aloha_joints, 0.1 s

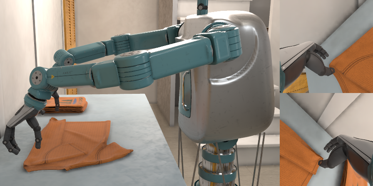R joints 89 26 -90 60 67 -59 40, 667 -201 846, -18 0 -98, 98 0 -18, 43, tips 15 18 125, 21 76 126, 4 76 125. L joints 87 29 -88 61 66 -60 38, 666 225 846, -18 0 -98, -98 0 18, 47, tips 15 -16 124, 21 -78 125, 4 -78 126. Torso joints 261. Base. Camera 411 1287 1247, -8 -97 -22, -100 8 1
[1.526, 0.507, -1.537, 1.063, 1.158, -1.040, 0.662, 0.49, 0.015, -0.016, 0.124, 0.021, -0.078, 0.125, 0.004, -0.078, 0.126, 1.547, 0.455, -1.578, 1.045, 1.175, -1.037, 0.695, 0.45, 0.015, 0.018, 0.125, 0.021, 0.076, 0.126, 0.004, 0.076, 0.125, 0.261, 0.000, 0.000, 0.000]

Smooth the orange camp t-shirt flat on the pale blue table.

[1.560, 0.573, -1.576, 1.208, 1.140, -1.053, 0.755, 0.55, 0.015, -0.013, 0.124, 0.021, -0.081, 0.125, 0.004, -0.081, 0.126, 1.568, 0.526, -1.589, 1.195, 1.132, -1.060, 0.785, 0.53, 0.015, 0.014, 0.125, 0.021, 0.079, 0.126, 0.004, 0.079, 0.125, 0.261, 0.000, 0.000, 0.000]
